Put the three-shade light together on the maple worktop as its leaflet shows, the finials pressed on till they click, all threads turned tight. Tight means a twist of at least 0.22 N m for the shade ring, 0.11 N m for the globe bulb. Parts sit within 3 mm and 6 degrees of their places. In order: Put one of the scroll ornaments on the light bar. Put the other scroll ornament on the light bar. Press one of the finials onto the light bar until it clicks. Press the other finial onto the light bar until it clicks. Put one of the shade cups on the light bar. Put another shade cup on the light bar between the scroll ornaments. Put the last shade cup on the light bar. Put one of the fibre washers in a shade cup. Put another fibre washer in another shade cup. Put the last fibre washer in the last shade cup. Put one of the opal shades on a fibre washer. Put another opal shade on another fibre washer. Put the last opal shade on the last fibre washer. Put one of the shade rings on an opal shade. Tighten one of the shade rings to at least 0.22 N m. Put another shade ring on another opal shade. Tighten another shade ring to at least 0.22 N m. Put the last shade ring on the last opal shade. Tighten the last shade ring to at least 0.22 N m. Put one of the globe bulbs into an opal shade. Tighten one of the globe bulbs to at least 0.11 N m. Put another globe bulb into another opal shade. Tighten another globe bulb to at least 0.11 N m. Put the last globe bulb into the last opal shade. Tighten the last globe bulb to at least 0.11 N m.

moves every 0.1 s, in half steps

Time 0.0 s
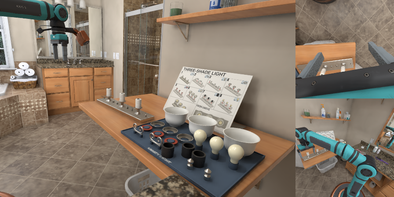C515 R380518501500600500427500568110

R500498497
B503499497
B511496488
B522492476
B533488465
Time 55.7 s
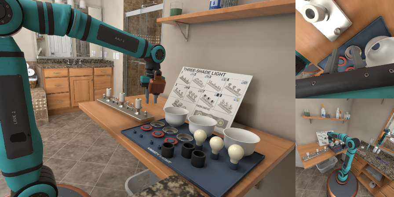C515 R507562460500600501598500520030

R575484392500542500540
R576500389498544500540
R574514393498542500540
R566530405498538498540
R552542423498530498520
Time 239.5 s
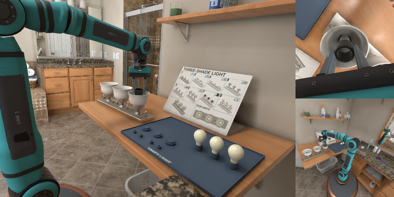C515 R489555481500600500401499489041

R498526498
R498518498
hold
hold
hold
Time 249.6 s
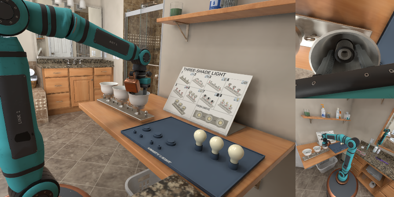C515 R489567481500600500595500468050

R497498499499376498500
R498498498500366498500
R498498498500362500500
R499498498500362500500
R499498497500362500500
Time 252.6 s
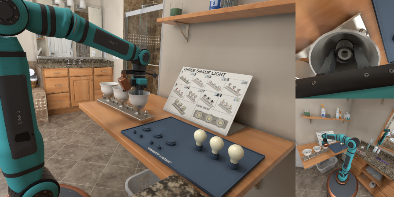C515 R489567481500600500536500407042

R499498497500624500500
R498498498500634500500
R498498498500638500500
R500498498500638500500
R499498498500638500500
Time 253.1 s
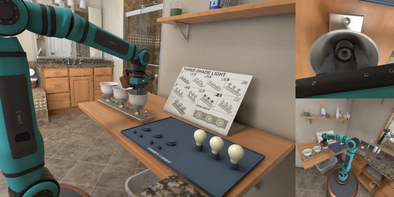C515 R489567481500600500442500418042

R499498498500638500500
R500498497500638500500
R499498497500640500500
R499498497500640500500
R498498498500638500500
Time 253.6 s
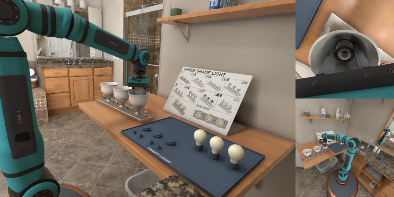C515 R489567481500600500400500509042

R498498498500638500500
R499498496500638500500
R498498497500638500500
R497498497500638500500
R498498496500638500500
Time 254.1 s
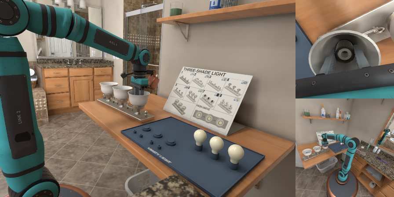C515 R489567481500600500458500591042

R499498497500640500500
R498498498500640500500
R498498498500638500500
R498498498500638500500
R499498498500638500500
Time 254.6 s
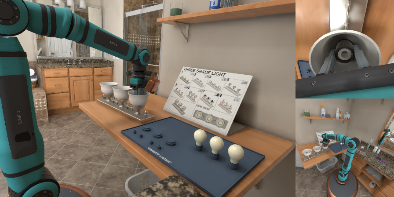C515 R489568481500600500558500582042

R499498498500638500500
R499498499500638500500
R499498497500638500500
R499498497500640500500
R498498498500632500500
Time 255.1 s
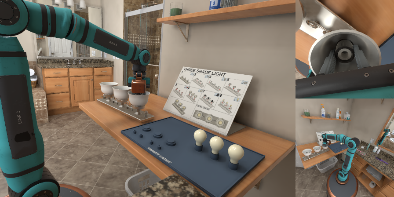C515 R489568481500600500600500491042

R498498498500592500500
R499498498500548500500
hold
hold
hold
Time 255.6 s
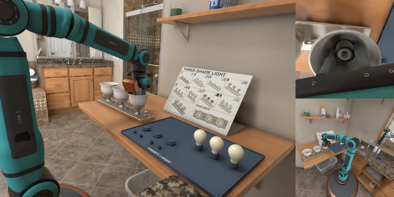C515 R489568481500600500588500452042

R499498498500476500510
R499498498500448500509
R499498498500412500500
R499498498500386500500
R500498498500370500500
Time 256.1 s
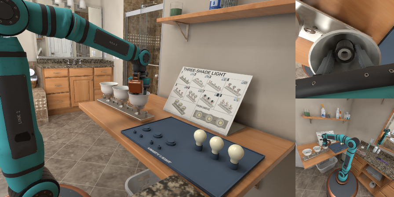C515 R489568481500600500600500494051

R498498498500362500500
R498498498500362500500
R498498499500362500500
R498496499501362498500
R497496497501362499500
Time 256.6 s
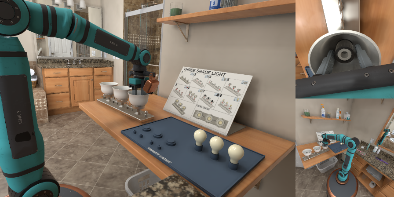C515 R489568481500600500556500583051

R498496497502362499500
R498498496500362500500
R500498498500360500500
R498498498500360500500
R498498500502362500500
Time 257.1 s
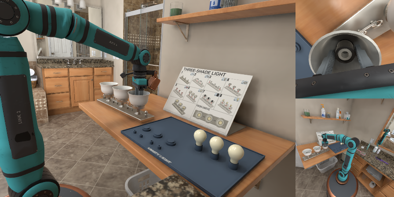C515 R489568481500600500456500590051

R498498499502362501500
R498498499500362500500
R499498498500362500500
R499498498500362500500
R499498498500362500500
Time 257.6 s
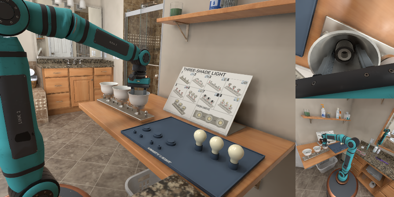C515 R489568481500600500400500507051

R500498498500362500500
R498496498502362500500
R499496497502362501500
R499496497500362500500
R499498499500362500500
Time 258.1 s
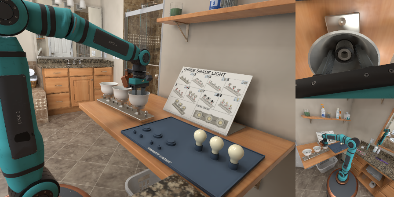C515 R489568481500600500444500417051

R499498498500370500500
R499498498500410500500
R500498498500460500482
R498498498498512500500
R498498498498548500500
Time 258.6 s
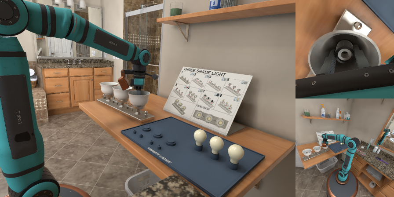C515 R489568481500600500497500400042

R498498498500586500500
R498498498500614500500
R498498499500632500500
R499498498500636500500
R499498498500638500500
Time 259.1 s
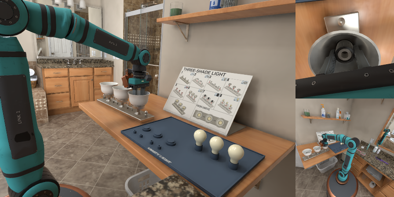C515 R489568481500600500425500433042

R499498499500638500500
R498498499500638500500
R499498497500638500500
R498498498500638500500
R498498498500638500500
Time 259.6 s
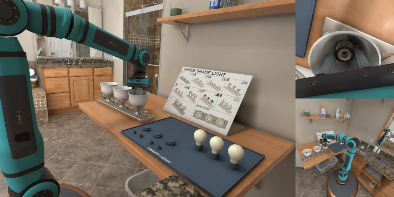C515 R489568481500600500405500531042

R499498498501638502500
R499498498501640502500
R499498499500640500500
R498498499500638500500
R499498497500638500500
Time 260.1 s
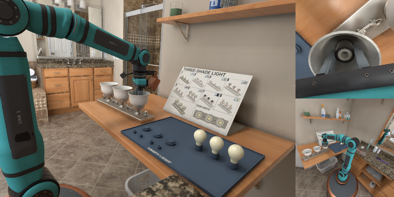C515 R489568481500600500479500598042

R498498498500638500500
R500498498500638500500
R500498498500638500500
R499498498500638500500
R499498498500632500500
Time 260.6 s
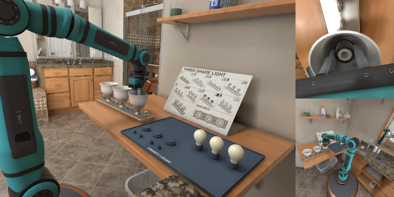C515 R489568481500600500574500567042

R500498497500594500500
R499498497
R498498499500516500500
hold
hold
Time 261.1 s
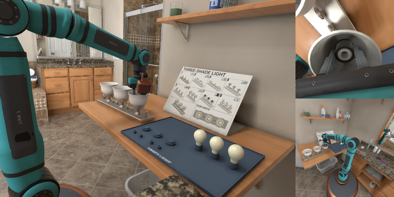C515 R489568481500600500594500534041

R498498499500504500512
hold
hold
R499498497
R499494497
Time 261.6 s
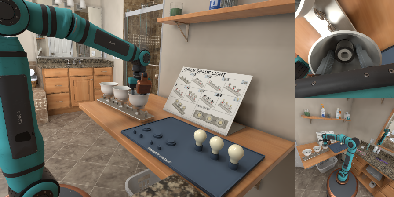C515 R489568481500600500595500532053

R499478497
R499458497
R499428497
R499406497
R499398496
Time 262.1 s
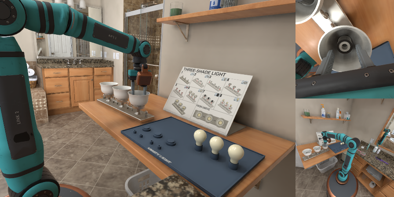C515 R489556481500600500595500532053

R503402492500498500500
R513424481500492500500
R522448465500486500500
R539476444500476500500
R553496424500468500503
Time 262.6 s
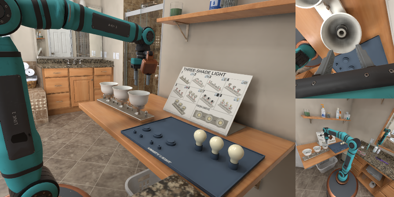C515 R494543474500600500591500541053

R565510408500460500500
R571518399500458500500
R575520395501456498500
R576520392499456497500
R576520392498454499500
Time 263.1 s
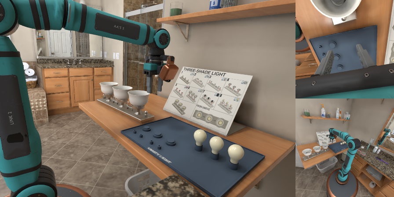C515 R510547453499600501573500568056

R576520391498454499500
R576520392499454499500
R577520393499454498500
R575520393499454498500
R576522393499454498500
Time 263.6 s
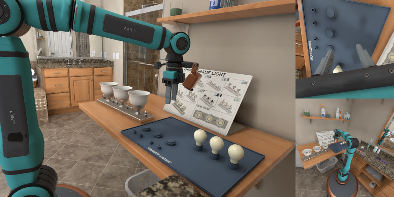C515 R527552430499600501546500589056

R576520394499456498500
R576520394498456496500
R575520395499456496500
R571520400497456499500
R561522413498462499500
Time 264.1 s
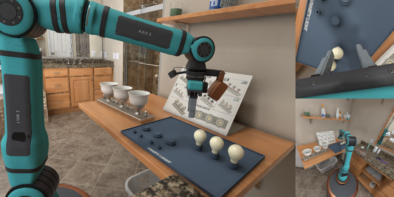C515 R543556408499600501514499599056

R551522430498470498500
R534522450500480498500
R522518468500486500500
R509510484
hold
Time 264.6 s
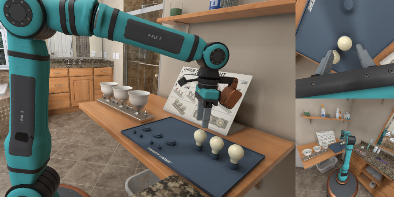C515 R549561399499600501501499600056

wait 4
R498498502
hold
R498498502
hold
hold
R498514500
R498532500
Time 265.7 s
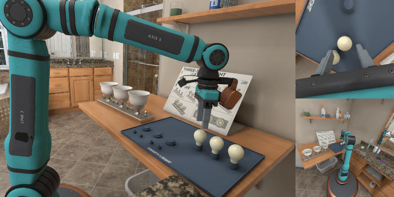C515 R549562399500600500501500600056

R498550500
R498556500
R498552500
R498544500
R498532500
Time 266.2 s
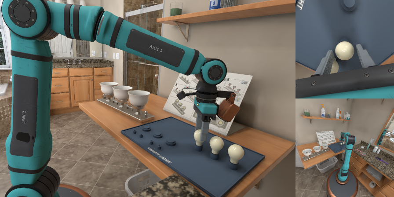C515 R549573399499600500501500600056

R498522500
R498510502
hold
hold
R498498500500500498460
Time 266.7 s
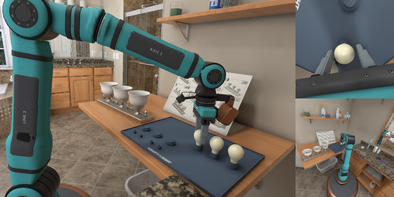C515 R549576399500600500501500600056

R498498500500500500460
R498498500500500500460
R498498500500500500490
R498498500500500500490
R498498500500500500490
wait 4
R498478500
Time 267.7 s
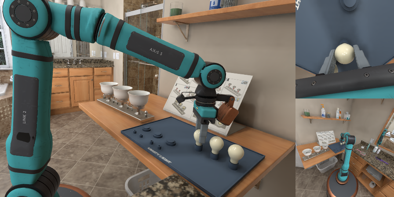C515 R549576399500600500501500600042

R498456500
R494430504500498498500
R488416510500496498500
R476420528500488500500
R462434546500480500500
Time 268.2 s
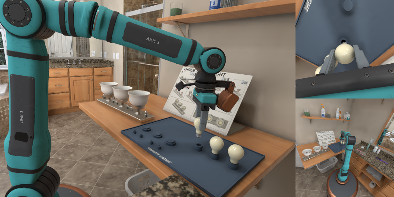C515 R548563401500600500498500600042

R443450569500470502500
R428456586500462500500
R420460597500458500500
R417462600500456500500
R416464600502454500500
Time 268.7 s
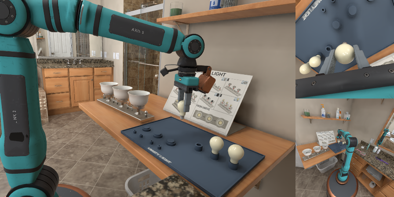C515 R534553419501600499472501596042

R416464600502454501500
R415464601502456501500
R416464602502456501500
R415464602501456503500
R416464601502454501500
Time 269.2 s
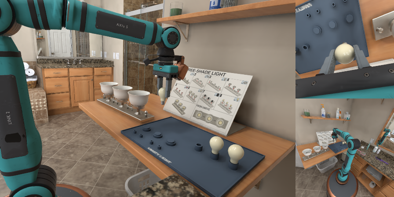C515 R516546441501600499441501581042

R417464600502454501500
R416464600502456501500
R415466602501456501500
R414472602501456501500
R414480604501454502500
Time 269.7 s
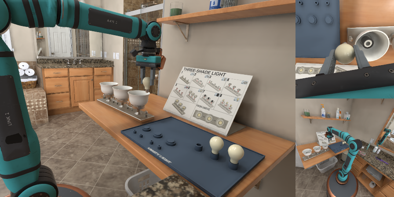C515 R498539463501600499418501557042

R413488603501454502500
R415494604501454502500
R413496604501454502500
R414498605503454501500
R413498605503454501500
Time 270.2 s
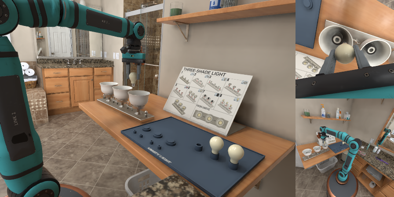C515 R480537485501600499403501525042

R413500603502454501500
R414500604500454502500
R413500605500454502500
R415498604500454502500
R413498604502454502500
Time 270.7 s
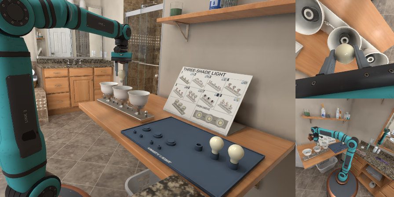C515 R461537508501600499400501491042

R414500602502454502500
R417502600502454502500
R420506596502456500500
R430512585502462501500
R441518569502468501500
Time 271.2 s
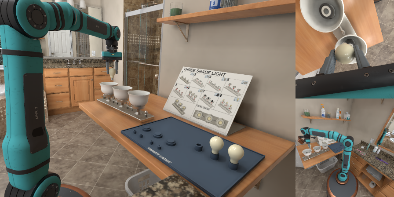C515 R444538529501600500409501459042

R458522549501478503500
R473518531500486500500
R485512515500494500500
hold
hold
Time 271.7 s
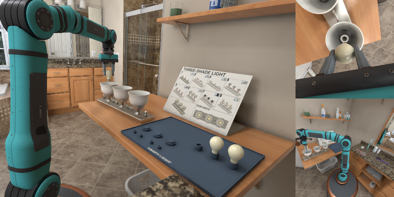C515 R438542537500600500414500449042

hold
hold
hold
R500496496
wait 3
R499498497
hold
hold
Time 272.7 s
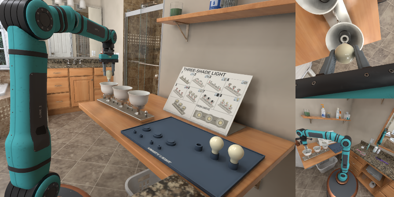C515 R438542536500600500414500449042

R499512497
R499528497
R499542497
R498544499
R498542496
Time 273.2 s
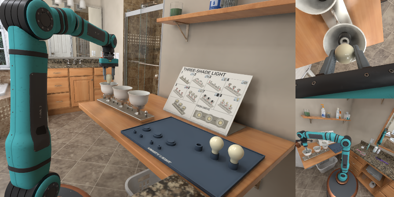C515 R438549536500600500414500449042

R498534499
R499526497
R499516497
R499508497
hold
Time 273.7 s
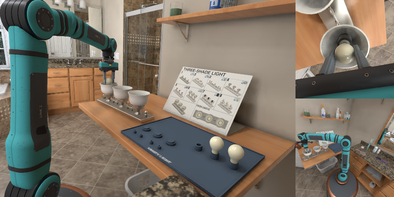C515 R438554536500600500414500449042

hold
hold
R497504498
R497508498500504500500
R498508499500534500500
R499504497500570500500
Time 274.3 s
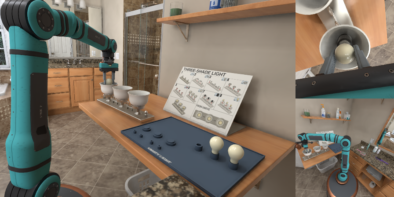C515 R438555536500600499411500454042

R499504497501604498500
R499504497500624500500
R498504498500636500500
R498504498500640498500
R498504498500640498500
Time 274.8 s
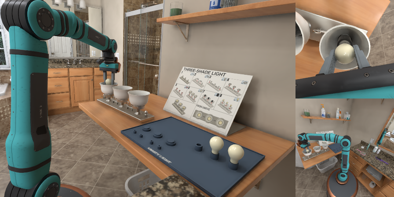C515 R438556536500600500408500540042

R499504498500640500500
R499504498500640500500
R499504499499640499500
R499504497498640499500
R499504497500640500500
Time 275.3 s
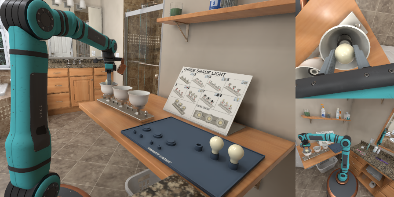C515 R438556536499600500489500599042

R498504498500640500500
R498504498498640500500
R499504498498640501500
R499504498500640500500
R499504499500640500500
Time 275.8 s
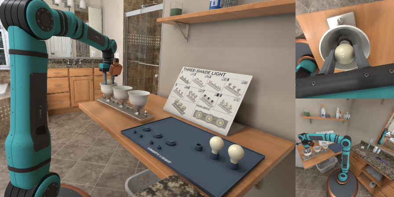C515 R438556536500600501581500559042

R500504497499632502500
R499502497499592502500
R498502498498548500500
hold
hold
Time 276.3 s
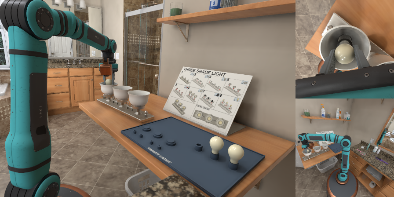C515 R438556536500600500600500502042

hold
R500502498500466500510
R500502498500428500500
R500502498500392500500
R498498498500374500500
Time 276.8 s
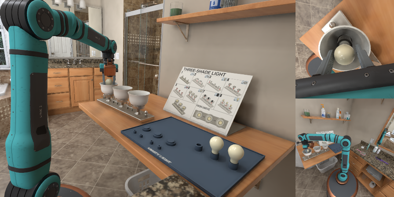C515 R438557536500600500594500535052

R497496497500366500500
R498496496500362500500
R499498499500362500500
R499498498500362500500
R499498498500362500500
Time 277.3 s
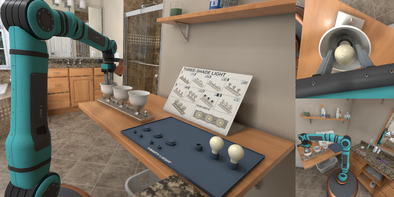C515 R438557536500600500518500598052

R499496496502362500500
R498496498502362500500
R499496498502362500500
R498498499500362500500
R500498497500362500500
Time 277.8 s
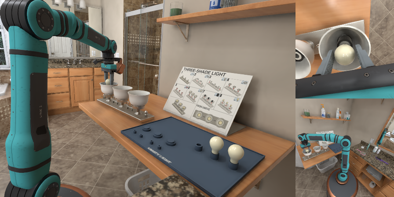C515 R438557536500600500424500565052

R499498498500362500500
R498496496500362500500
R499496498500362500500
R500496498500362500500
R500498498500362500500
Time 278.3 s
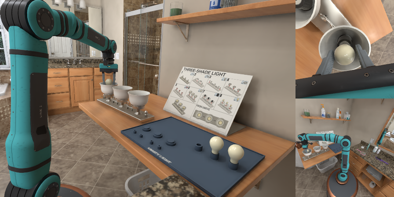C515 R438557536500600500406500467052

R499498497502362501500
R498498496502360501500
R497496497500360500500
R499496498500362500500
R499498498498362501500
